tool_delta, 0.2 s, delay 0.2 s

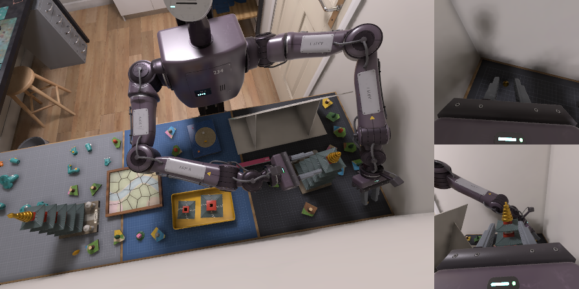R 257 659 200, 96 0 27, 27 0 -96, 50. L 517 856 110, 22 75 -63, -94 0 -33, 32. Base. Camera 897, -7 92 38, 100 8 0

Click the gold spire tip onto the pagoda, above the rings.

R500500500 L491498518500500500468 B500500500
